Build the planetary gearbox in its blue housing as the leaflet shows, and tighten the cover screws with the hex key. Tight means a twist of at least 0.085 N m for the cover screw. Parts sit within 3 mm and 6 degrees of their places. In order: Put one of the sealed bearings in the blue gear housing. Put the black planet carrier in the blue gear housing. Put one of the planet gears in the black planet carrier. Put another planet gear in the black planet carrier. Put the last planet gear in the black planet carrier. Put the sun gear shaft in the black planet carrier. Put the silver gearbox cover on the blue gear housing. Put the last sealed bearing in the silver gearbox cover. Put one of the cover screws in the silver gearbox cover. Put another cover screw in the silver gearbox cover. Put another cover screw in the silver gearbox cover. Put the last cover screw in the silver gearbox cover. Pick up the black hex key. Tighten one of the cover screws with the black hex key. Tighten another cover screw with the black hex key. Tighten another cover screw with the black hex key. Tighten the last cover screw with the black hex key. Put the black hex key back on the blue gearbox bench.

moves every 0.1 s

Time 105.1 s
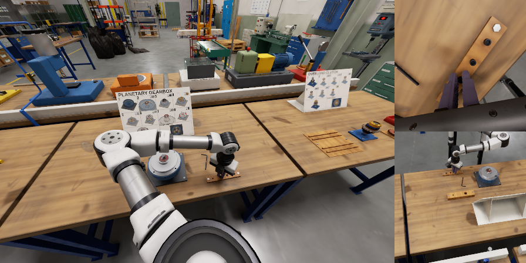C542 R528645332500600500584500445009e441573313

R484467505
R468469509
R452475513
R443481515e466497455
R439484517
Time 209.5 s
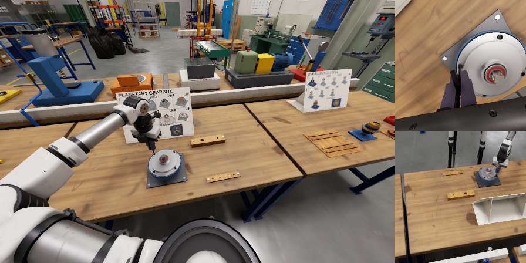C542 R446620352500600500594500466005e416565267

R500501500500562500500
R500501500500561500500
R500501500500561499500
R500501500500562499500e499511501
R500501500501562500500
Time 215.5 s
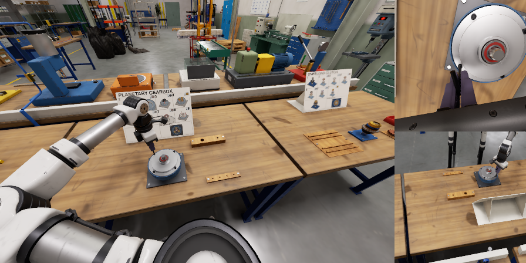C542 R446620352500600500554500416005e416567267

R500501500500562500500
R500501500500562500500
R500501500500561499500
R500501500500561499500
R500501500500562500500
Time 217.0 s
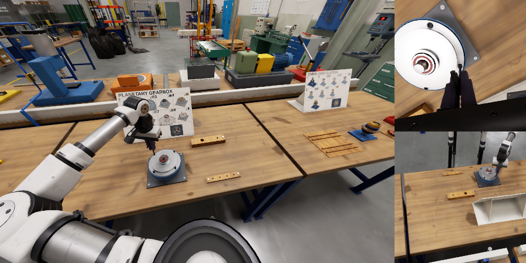C542 R447620352499600500401499511005e416573268

R500486500500453500500e500492501
R500495500500444500500
R499500500500439499500
R499501500500438499500
R499501500499437500500
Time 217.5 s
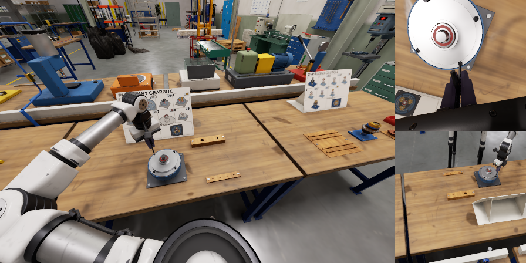C542 R446617352500600500435500424005e416569268

R500500500499438500500
R501500500500438500500
R500500499500438500500
R500501500500437500500
R500501500500437500500
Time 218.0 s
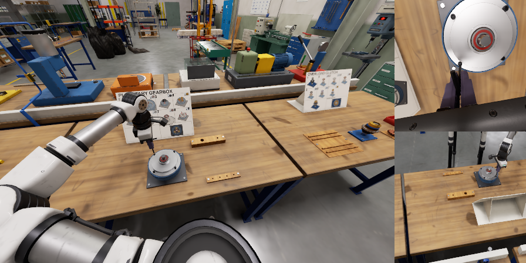C542 R446617352500600500540500408005e416565267

R500500500500438500500
R500500499499438500500
R500500500499438500500
R501501500500438500500
R501501500500438500500
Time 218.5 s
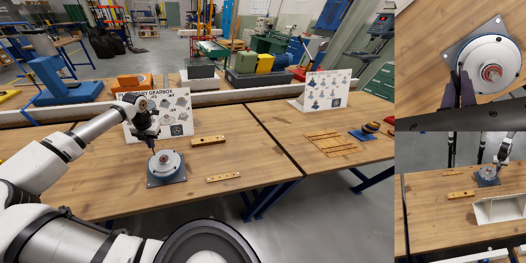C542 R446617352500600500600500495005e417558266

R501501500500437500500
R500500500500437500500
R500500500499438500500
R500500500499438500500e504487501
R500501500499438500500
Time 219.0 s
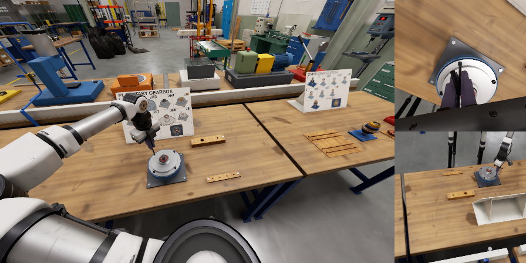C542 R447617352500600500548500588005e419551266

R500501500500438500500e500500500
R500501500500440501500e499502501
R500507500500455500500
R501511500499473500500
R501509500500487500500
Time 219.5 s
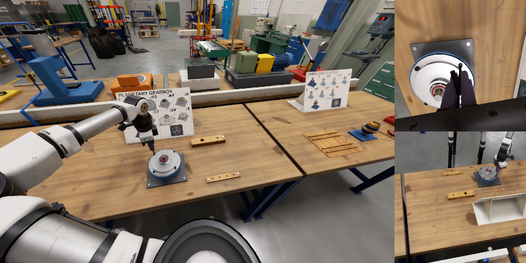C542 R447620352500600500463500593005e420550267

R500504500
hold
hold
R500501500499525500500
R500501500500550500500
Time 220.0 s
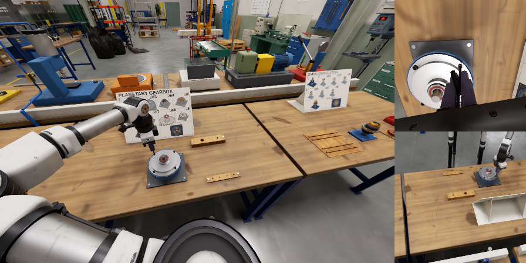C542 R447621352499600500470500595005e420551267

R500501500500561499500
R500501500500562499500
R500501500500563499500
R500501500501563500500
R500501500501562499500e496517499
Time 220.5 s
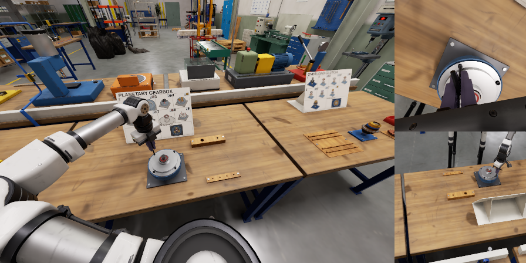C542 R446621352500600500572500570005e418558267

R500501500501562499500
R500501500500562499500
R500501500501562500500
R500501500501562500500
R500501500500562500500
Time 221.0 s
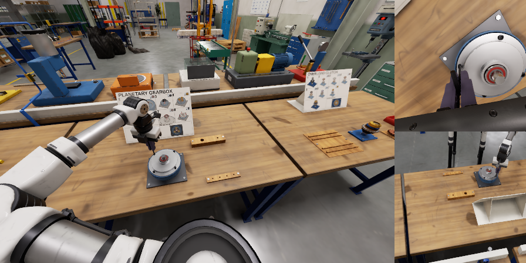C542 R446621352500600501594500467005e416564267

R500501500500562500500
R500501500500562499500
R500501500500562499500
R500501500500562500500
R500501500500562500500
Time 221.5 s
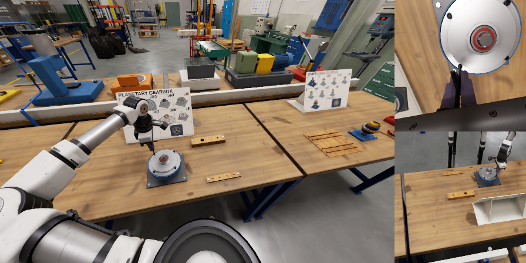C542 R446621352500600500512500401005e416568267

R500501500500562500500
R500501500500562500500e499511502
R500501500500561500500
R500501500500561499500
R500501500500562499500
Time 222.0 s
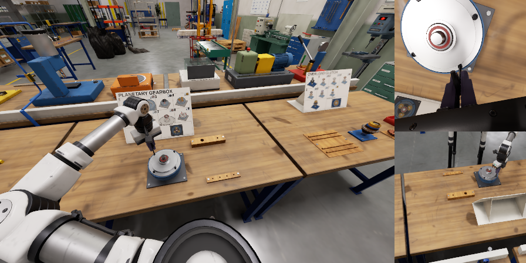C542 R446621352500600500417500444005e416572268

R501501500500562500500
R501501500500558500500
R500501500500537500500
R500501500500515500500
hold
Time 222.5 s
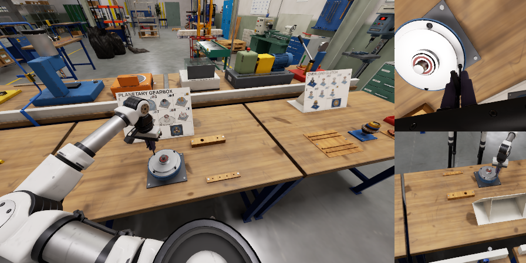C542 R447621352499600500402499519005e416574268

hold
R500492500500485500500
R500484500500469500500
R500486500500453500500
R500495500500443500500
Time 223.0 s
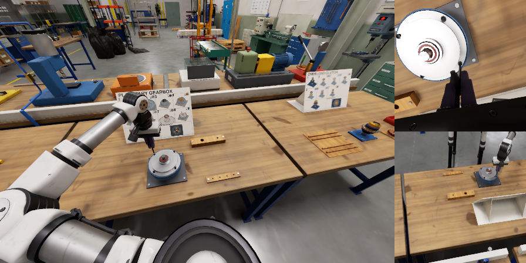C542 R447617352499600500402499481005e416570268

R499500500500439500500
R499501500500438499500
R500500500500438499500
R500500500499437500500
R500500500499437500500
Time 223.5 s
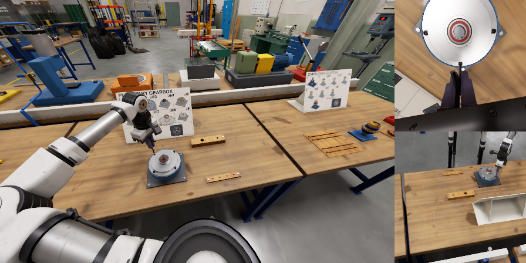C542 R446617352500600499474500404005e416566268

R500501500500438500500e500495498
R500501499500438500500
R500501499500438500500
R500500500500438500500
R500500500499438500500
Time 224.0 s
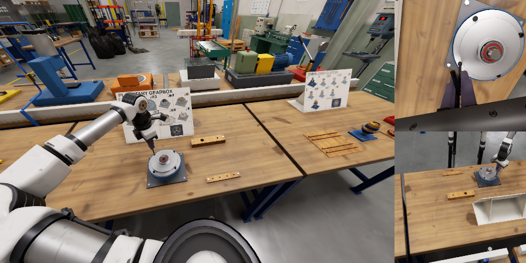C542 R446617352500600500575500434005e417562267

R500500500499437500500
R501501500500437500500
R501501500500438500500
R501500500500438500500
R500500500499438500500
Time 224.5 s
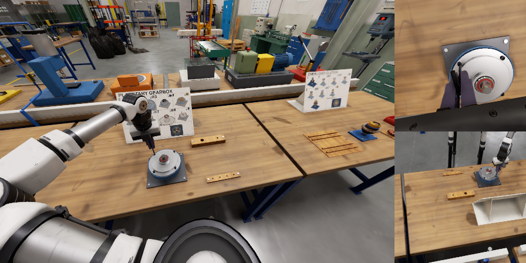C542 R447617352500600501592499539005e418555266

R500501500499438500500
R500501500499438500500
R500500500500437501500e504490501
R500500500500437501500e499501500
R500502500500441500500
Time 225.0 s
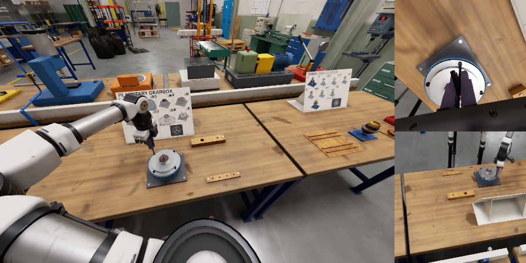C542 R447617352499600501505499600005e420550266

R500507500499455499500
R500511500499472500500
R500509500500487500500
R500504500
hold
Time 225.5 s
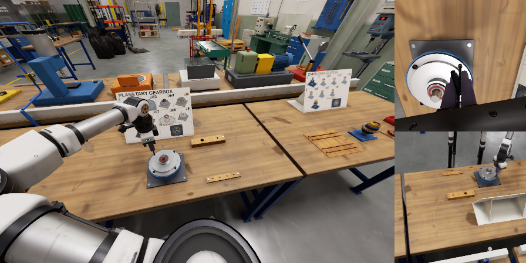C542 R446621352500600500460499591005e420549267

hold
R501501500500524500500
R501501500500547500500
R501501500500558500500
R500501500500559499500e494518499
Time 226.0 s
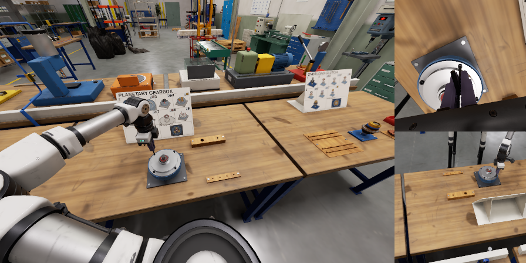C542 R447621352499600500510500599005e419552267

R500501500500560499500
R500501500501560499500
R500501500501559499500
R500501500501559499500
R500501500500559500500
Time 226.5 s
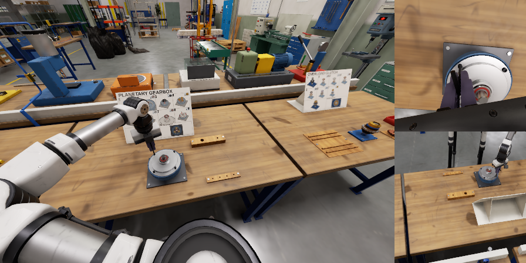C542 R446621352500600500591500541005e417559266

R500501500500559500500
R500501500500560500500
R500501500500560499500
R500501500500559499500
R500501500500559499500e498514501
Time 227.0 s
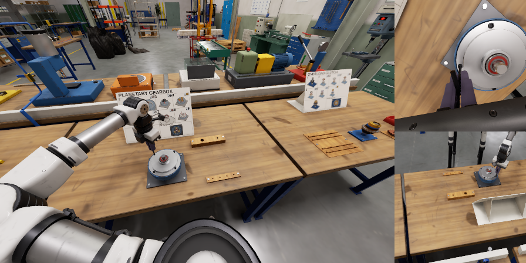C542 R446621352500600500581500441005e416564267

R500501500501560500500
R500501500501560500500
R500501500500559500500
R500501501500558500500
R501501501500558500500
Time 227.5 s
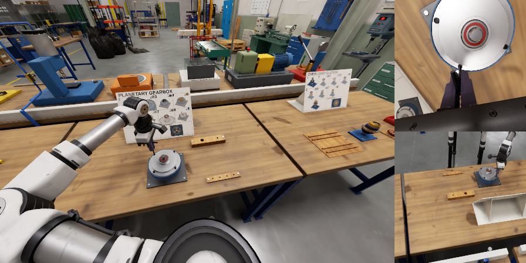C542 R446621352500600500488500401005e416569267

R501501500500557500500
R500501500500550500500
R500501500500542499500
R500501500500538499500
R500501500500535500500
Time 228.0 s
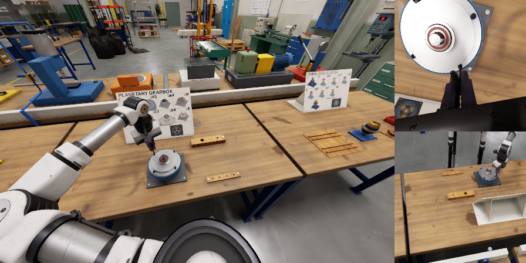C542 R446621352500600500418500443005e416571268

R500501500500522500500
R500501500500509500500
hold
hold
R500501500500493500500
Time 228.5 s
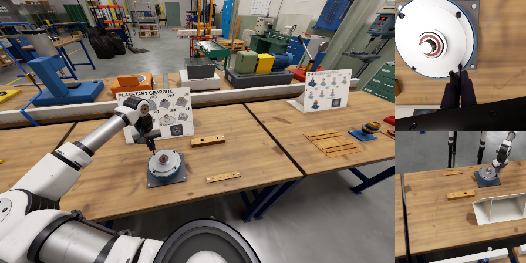C542 R446621352500600499408499460005e416572268

R500500500500486500500
R500495500500488500500
R500488500500490500500
R501482500500476500500
R503480500500457500500
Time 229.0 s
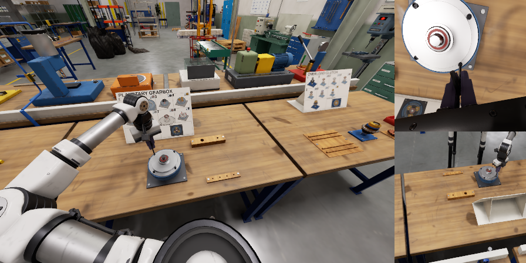C542 R447617352500600499422499438005e416569268

R506481499500446500500e502487501
R509482499500444500500e502486501
R514487498500444499500e503484501
R517491497500444500500
R519496496499444500500
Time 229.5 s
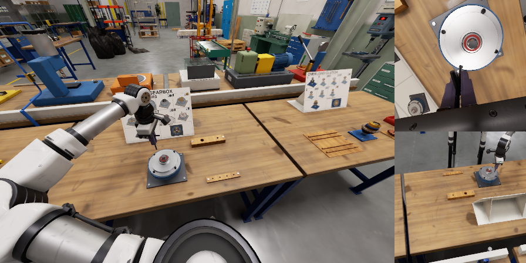C542 R452609351500600500509500400005e417560268

R520498496499444499500
R520500496500444500500
R520501494500444500500
R519501492500444500500
R518501490500444500500
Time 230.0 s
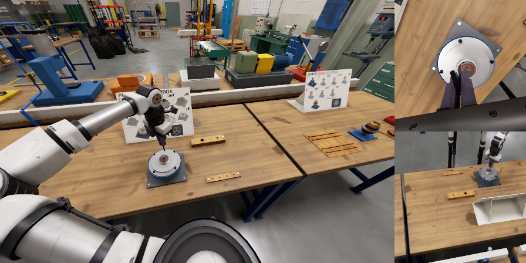C542 R463609348500600500589500454005e420551269

R517501489500444500500e501494497
R516501487500444499500e500498496
R514501486499444499500e497505496
R512501484499444500500e499498494
R512502484499444500500e499500494
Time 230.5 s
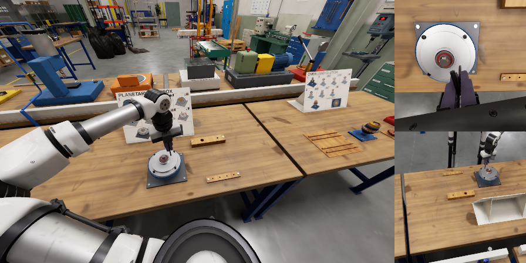C542 R471610342500600500587499550005e420549266

R512502484500443500500e499499493
R511505484500443500500e499498494
R510509485499445500500e498502496
R507514489499450500500e499503499
R504517494499458500500
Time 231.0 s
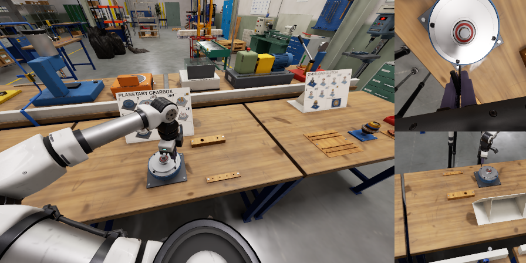C542 R476614334500600500507500600005e419549264

R502513497500475500500
R501506499500491500500
R500502500
hold
hold
